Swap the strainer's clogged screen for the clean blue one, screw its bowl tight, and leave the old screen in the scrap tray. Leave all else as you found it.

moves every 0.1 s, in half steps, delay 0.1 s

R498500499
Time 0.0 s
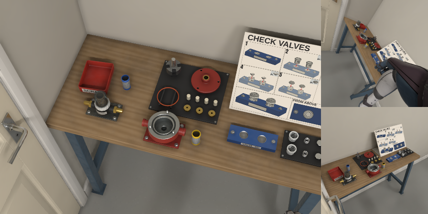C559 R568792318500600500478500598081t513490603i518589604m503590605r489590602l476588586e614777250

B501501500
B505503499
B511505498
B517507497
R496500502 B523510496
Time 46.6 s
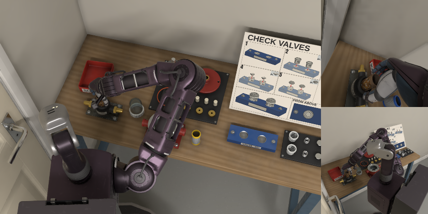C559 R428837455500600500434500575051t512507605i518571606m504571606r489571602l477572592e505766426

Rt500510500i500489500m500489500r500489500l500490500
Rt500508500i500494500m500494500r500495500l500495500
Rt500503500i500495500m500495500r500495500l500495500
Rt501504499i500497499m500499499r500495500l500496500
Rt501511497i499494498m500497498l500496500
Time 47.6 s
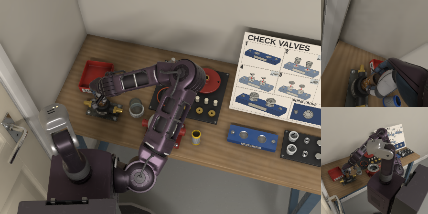C559 R428837454500600500434500575024t513521604i517557605m503558605r489552602l477554592e505766426

R495444509500504500500e498464477
R490440527500510500500
R482456564500522500500
R473478594500532500500
R469496610500538500500e429504536
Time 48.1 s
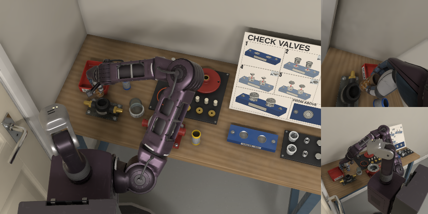C559 R427825461500600500440500580024t513520604i518557605m503557605r489550602l477552592e502759423

R471506607503538499500e426510536
R474518592503534499500e431520535
R480530570503526499500e445526532
R488540542503518499500e464526525
R496544518502512501500e478522517
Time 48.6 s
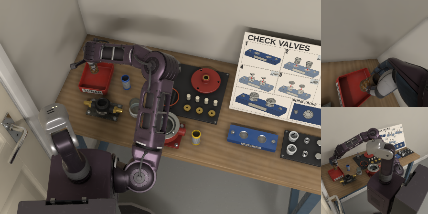C559 R420827486500600499467501594024t513520604i518557605m503557605r489550602l477552592e484763432

R498534503
R498522499
Rt500517495
hold
hold
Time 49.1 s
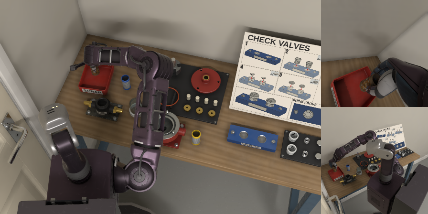C559 R420835489500600500472500596024t513520604i518557605m503557605r489550602l477552592e481766435

R498516499
R498532499
R499538497
R499534497
R499530497e504528512
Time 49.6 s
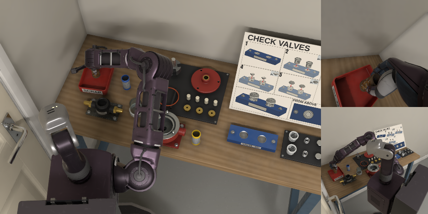C559 R420840489500600500472500596024t512520604i518557605m503557606r489550602l477552592e481769436

R498522499e507528511
R498516499e505520508
R498510499
hold
hold
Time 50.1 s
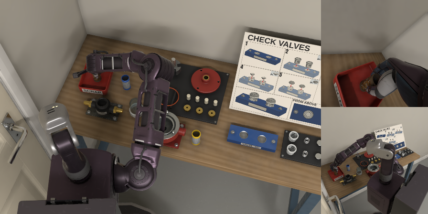C559 R420846489500600500472500596024t512520604i518557605m503557606r489550602l477552592e482774439

hold
Rt501509498i499495499m501496499
Rt500501500i500499500m500499500
Rt500498500i500502500m500502500r500502500l500502500
Rt500496500i500504500m500504500r500505500l500505500
Rt500491500i500511500m500511500r500517500l500514500
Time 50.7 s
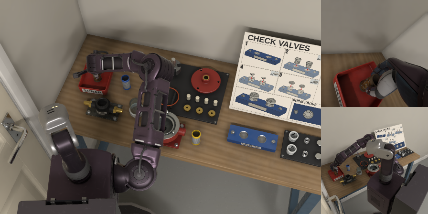C559 R420846489500600500472500596028t512518604i518558606m503558606r489551602l477553592e482774439

Rt501490500i500511500m500511500r500515500
Rt501493500m500508499l500514500
Ri500503500m500503499r500506500
hold
hold
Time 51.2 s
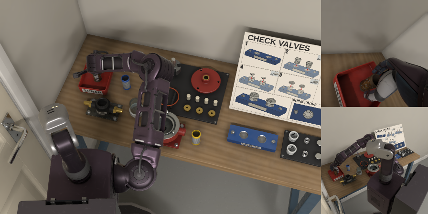C559 R420846489500600500472500596048t512509604i518569606m503570605r489568602l477571592e482774439

Rt500501500
hold
R498486496
R498466496
R505446496501496498500
R516432493501490498500
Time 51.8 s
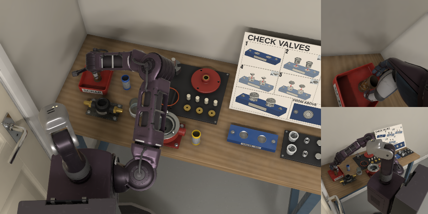C559 R420843489500600500472500596047t513510604i518569606m503570605r489569602l477571592e482773438

R541438483500482500500
R573462473500474500500e588484465
R591484467500472500500e601496459
R588496468500476500500e594506459
R573498473498482499500
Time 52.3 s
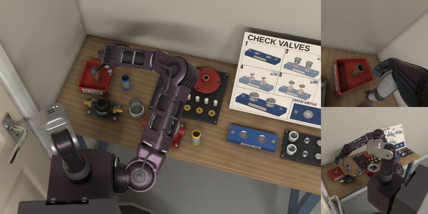C559 R436831483500600501454499589047t513510604i518569606m503570605r489569602l477571592e499768430

R556500478498490499500
R541500483
R526498488
R516498493
hold
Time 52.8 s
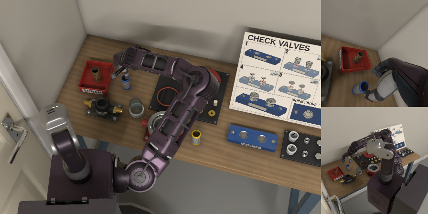C559 R448831479500600500448500586047t513510604i518569606m503570605r489569602l477571592e514770422

R501500498
hold
hold
R497520501
R498540503
R498552503
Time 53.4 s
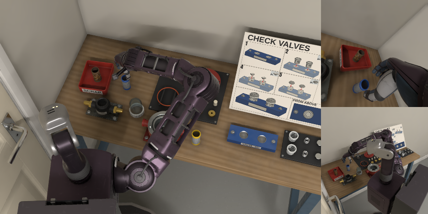C559 R449834479500600500448500586047t513510604i518569606m503570605r489569602l477571592e515771422

R500552500e506538513
R498542499e505534510
R498534499e502526508
R497524498
R497514498
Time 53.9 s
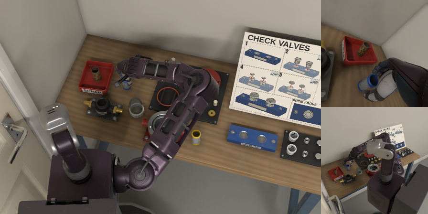C559 R449846480500600500448500586047t513510604i518569606m503570605r489569602l477571592e515779426

R498506499
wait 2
R499498497
Rt500506500i500495500m500494500r500494500l500496500
Rt500512500i500489500m500488500r500488500l500490500
Rt500512500i500488500m500488500r500488500l500490499
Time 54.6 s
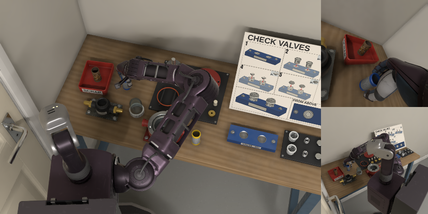C559 R449847480500600500448500586046t513510604i518568606m503569605r489568602l477570592e515780426

Rt500505500i500494500m500495500r500495500
Rt500504499i500497499r500496500l500494500
Rt501511497i499494498m500499499
Rt502517495i499491497m500497498
Rt502515496m500497499
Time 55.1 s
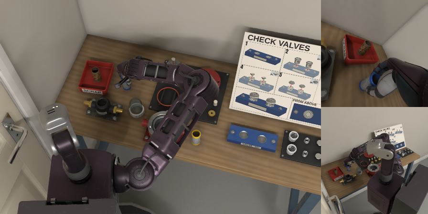C559 R449847480500600500448500586026t512521604i518559605m503559605r489556602l477558592e515780426

R498496499t502515496i500489497m500496499r500498500l500498500
R498484499
R497466498t501514496m501495499
R497446498
R498432496
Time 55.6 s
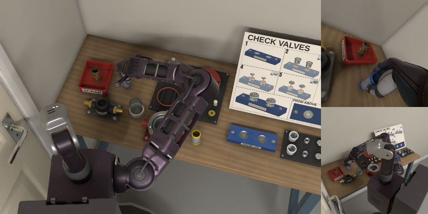C559 R449844480500600500448500586024t513522604i518559605m503558605r489554602l477555592e515778425

R496416495e501458479
R488408485e497454479
R465430457e489456484
R442462431e480460490
R431484417e473464498
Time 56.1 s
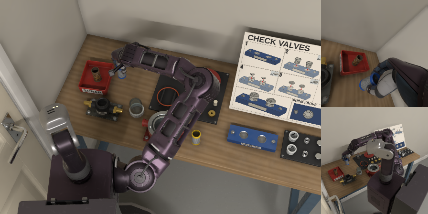C559 R446824476500600500448500586024t513522604i518559605m504558605r489554602l477555592e515768421

R431496417e467468503
R441508428e466476509
R453522443e468486513
R469534462
R484538481
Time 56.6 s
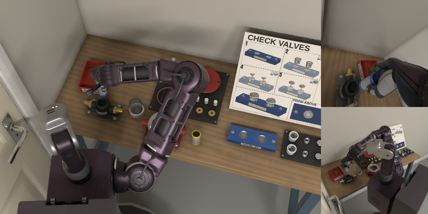C559 R430824457500600501449500586024t513522604i518559605m504558605r489554602l477555592e506761422

R493532493
R497522498
R498510499
R498504499
hold
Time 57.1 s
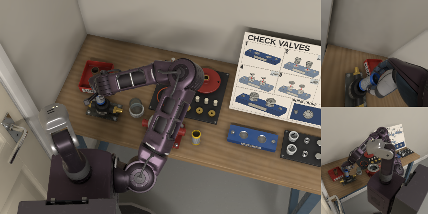C559 R428831454500600500448500586024t513522604i518559605m504558605r489554602l477555592e504764425

hold
hold
R501502498
R501506498
R500508500
R498508499
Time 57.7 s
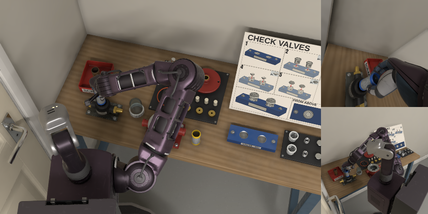C559 R429832454500600500448500586024t513522604i518559605m504558605r489554602l477555592e504764426

R498510499
R498510499
R498510499
R498510499
R498510499
